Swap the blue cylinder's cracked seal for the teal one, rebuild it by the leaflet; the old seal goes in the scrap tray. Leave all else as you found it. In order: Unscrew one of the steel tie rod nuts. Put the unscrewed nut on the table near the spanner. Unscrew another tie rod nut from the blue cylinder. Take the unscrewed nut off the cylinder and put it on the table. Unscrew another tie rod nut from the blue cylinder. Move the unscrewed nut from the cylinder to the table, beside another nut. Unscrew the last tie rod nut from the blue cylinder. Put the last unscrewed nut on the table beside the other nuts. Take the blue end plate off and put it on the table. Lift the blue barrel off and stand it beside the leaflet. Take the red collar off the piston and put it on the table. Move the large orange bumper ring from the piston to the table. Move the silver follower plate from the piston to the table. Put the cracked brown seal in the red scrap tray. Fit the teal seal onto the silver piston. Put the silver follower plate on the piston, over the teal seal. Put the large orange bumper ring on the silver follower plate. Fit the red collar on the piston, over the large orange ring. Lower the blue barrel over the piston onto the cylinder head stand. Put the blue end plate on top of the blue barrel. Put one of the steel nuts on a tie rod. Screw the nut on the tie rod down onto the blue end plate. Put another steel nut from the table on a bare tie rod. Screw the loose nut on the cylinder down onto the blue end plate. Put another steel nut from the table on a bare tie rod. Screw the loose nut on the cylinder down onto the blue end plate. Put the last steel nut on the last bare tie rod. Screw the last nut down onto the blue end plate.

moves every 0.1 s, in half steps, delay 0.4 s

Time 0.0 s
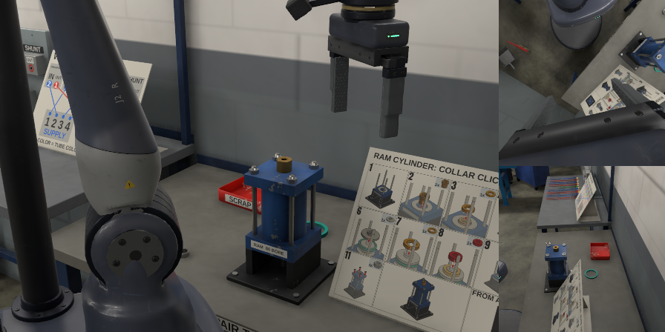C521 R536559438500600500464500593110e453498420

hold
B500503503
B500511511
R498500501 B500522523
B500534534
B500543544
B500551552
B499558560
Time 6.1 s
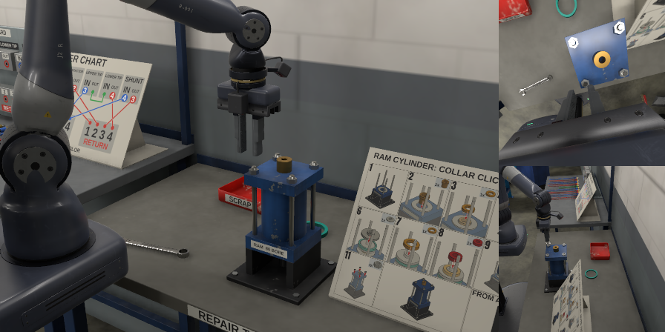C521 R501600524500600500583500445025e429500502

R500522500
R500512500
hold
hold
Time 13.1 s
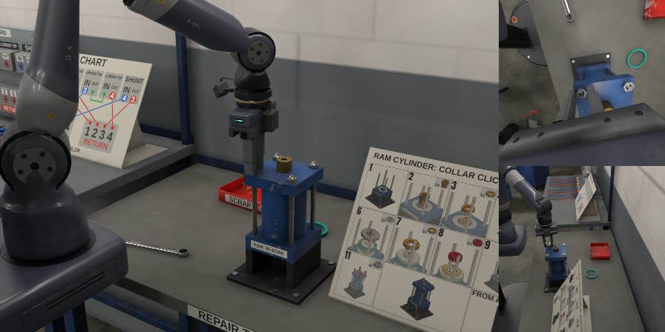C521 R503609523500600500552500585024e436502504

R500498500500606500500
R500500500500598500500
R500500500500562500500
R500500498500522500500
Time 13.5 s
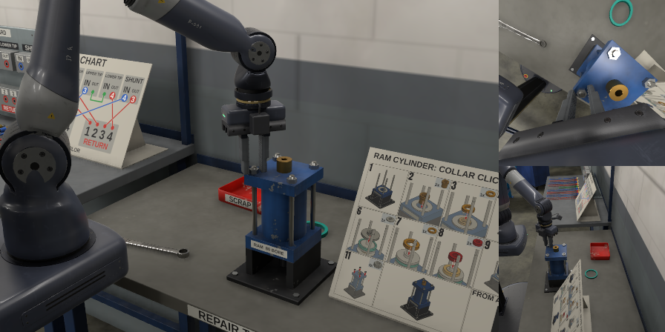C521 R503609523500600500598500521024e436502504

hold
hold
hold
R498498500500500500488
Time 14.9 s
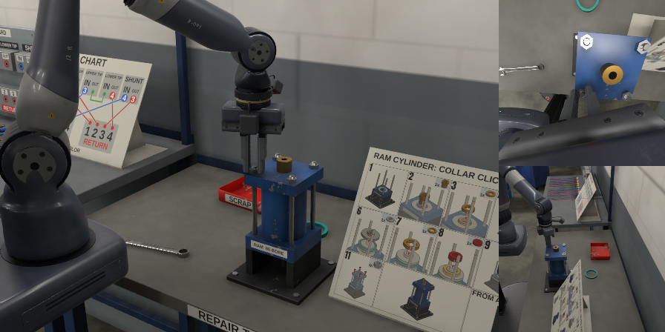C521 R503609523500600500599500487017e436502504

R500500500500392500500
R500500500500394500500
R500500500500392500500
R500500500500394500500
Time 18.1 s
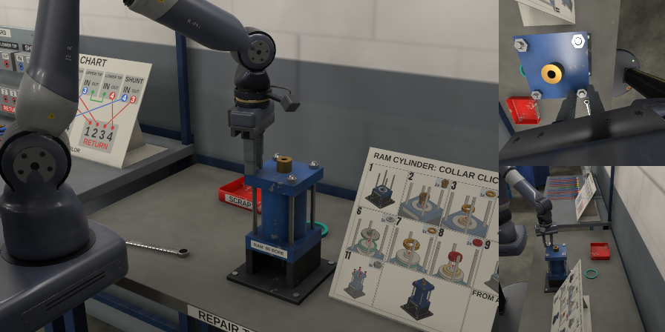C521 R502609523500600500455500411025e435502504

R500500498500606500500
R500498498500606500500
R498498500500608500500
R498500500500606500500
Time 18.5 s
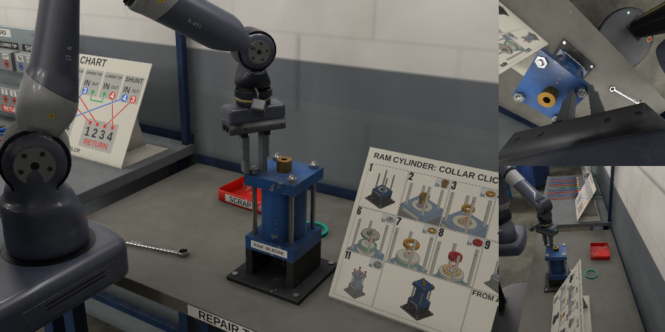C521 R503609523500600500404500471025e436502504

R500500500500608500500
R500500500500606500500
R500500500500606500500
R498500498500608500500
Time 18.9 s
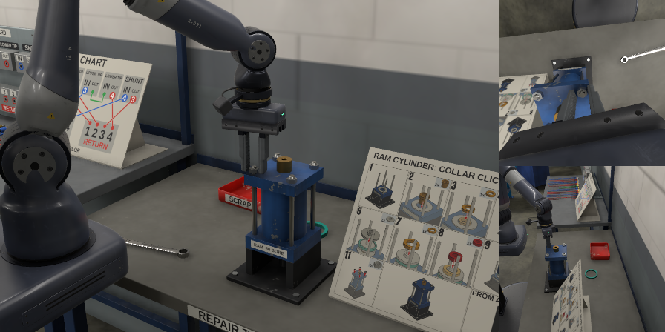C521 R503609523500600500412500548025e436502504

R500498498500608500500
R500498500500606500500
R500500500500608500500
R500500500500606500500
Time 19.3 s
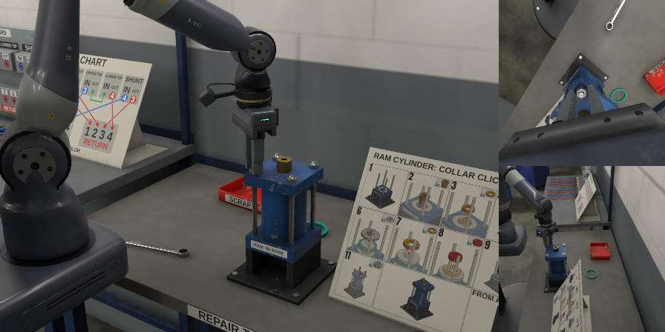C521 R503609523500600500474500597025e436502504

R500500500500606500500
R498500500500606500500
R498500498500608498500
R500498498500608498500
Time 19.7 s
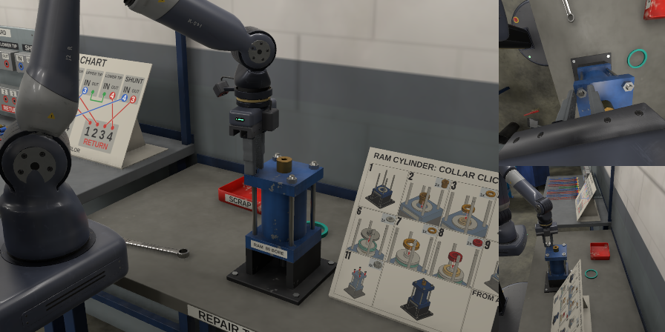C521 R503609523500600500552501585025e436502504

R500498500500608500500
R500500500500582500500
R500500500500540500500
hold
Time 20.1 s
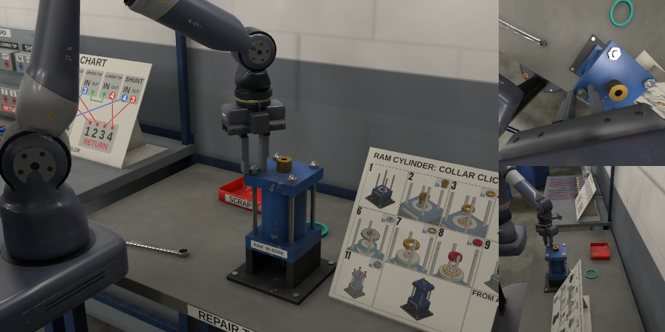C521 R503609523500600500598500522025e436502504

hold
hold
hold
R500500500500500500487
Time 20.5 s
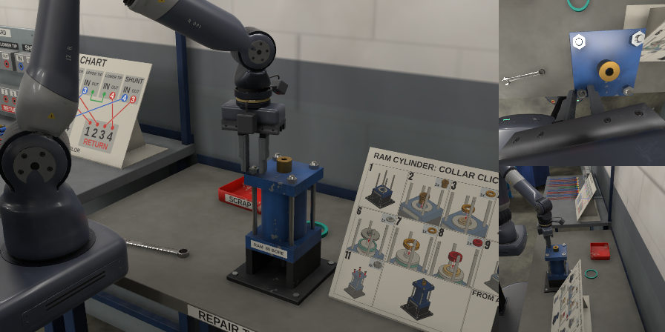C521 R503609523500600500594500465025e436502504

hold
hold
hold
R500500498500476500500
R500500498500434500500
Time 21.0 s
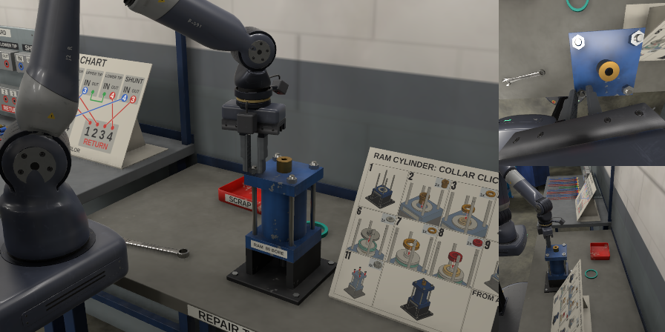C521 R503609523500600500593500464017e436502504

R500500498502404500500
R500500498502394500500
R500500498500392500500
R500500498500392498500
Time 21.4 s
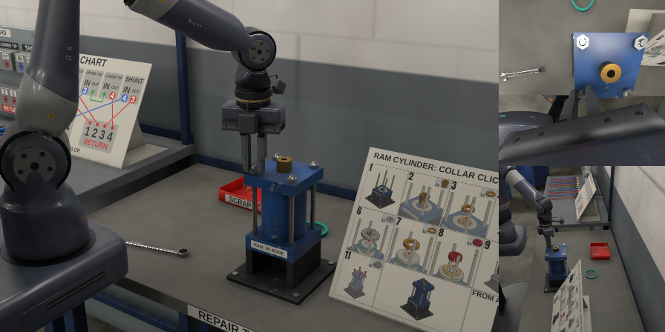C521 R503609523500600500598500478017e436502504

R500498500500392498500
R500498500500394500500
R500498500500394500500
R500498500500392500500
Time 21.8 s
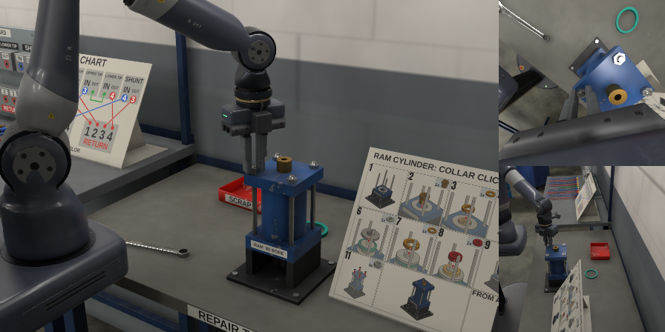C521 R502609523500600500584500554017e436502504

R502498500500394500500
R502498500500394498500
R502498500500394498500
R502498500500392500500
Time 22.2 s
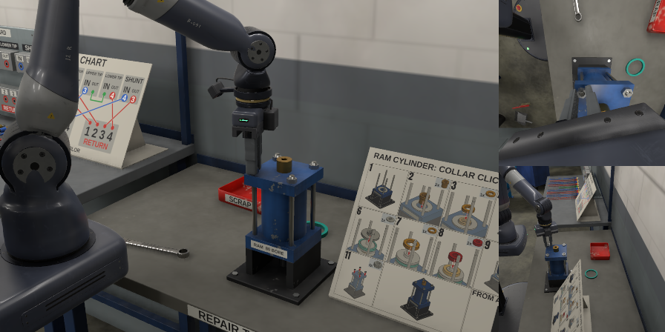C521 R502609523500600500519500598017e435502504

R500498500500392500500
R500498502500394500500
R500498502502392500500
R500498502502392500500
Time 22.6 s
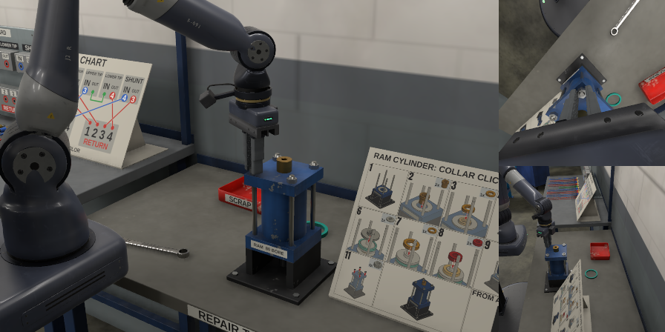C521 R502609523500600500443500582017e435502504

R500498502500394500500
R500498502500394500500
R500498502502394500500
R500498502502394500500
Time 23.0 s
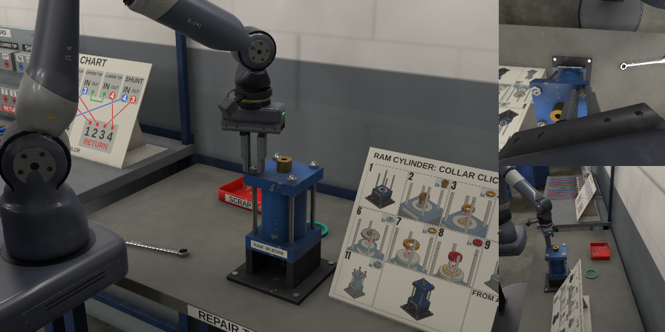C521 R503609523500600500401500515017e436502504

R498498502502392500500
R498498502500394500500
R498498502500394500500
R498498502502394500500
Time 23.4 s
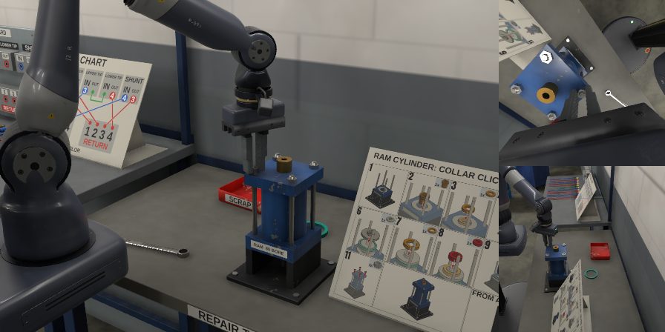C521 R503608523500600500420500440017e436502504

R498498502500418500510
R498500502500460500508
hold
hold
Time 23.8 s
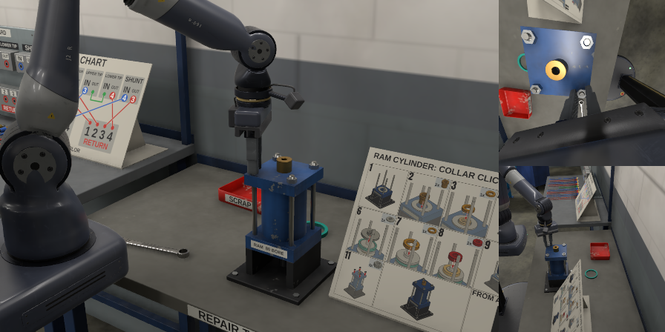C521 R503608523500600500488500401017e436502504

R500498498502524500500
R500498498502566500500
R500500498500596500500
R498500498500606500500
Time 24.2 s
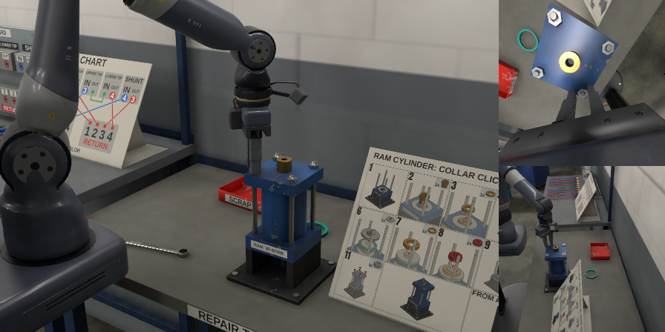C521 R503608524500600500516500401025e435502504

R498500500500606500500
R500500500500606500500
R500500500500606502500
R500498498500608502500
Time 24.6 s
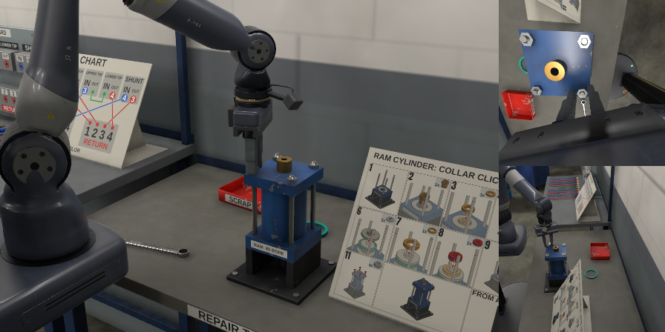C521 R503608523500600500464500407025e435502504

R500498498500606500500
R500500500500608500500
R500500500500608500500
R500500500500606500500
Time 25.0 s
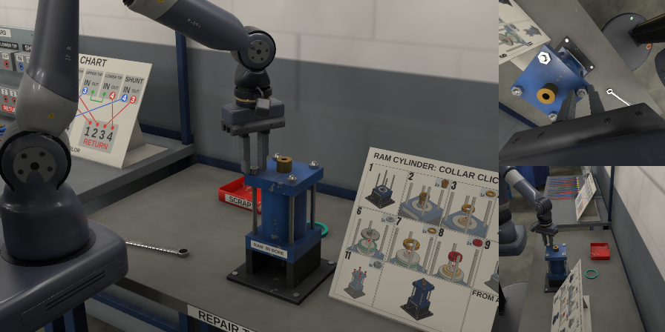C521 R503608523500600500408500461025e435502504

R498500500500606500500
R498500500500608500500
R500498500500606500500
R500498500500606500500
